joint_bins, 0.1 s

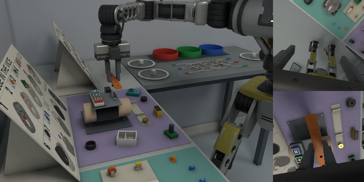R joints 88 75 -86 102 -90 93 -39, 411 -387 147, 0 0 -100, -92 40 1, 21. L joints 141 32 -109 94 -47 98 -122, 382 131 390, 0 0 -100, 0 -100 0, 110. Torso joints 343. Base. Camera 888 267 454, -61 -68 -41, -74 67 -1

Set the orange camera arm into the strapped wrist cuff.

126 126 127 125 127 126 127 0 128 128 128 128 128 128 128 255 128 128 128 128
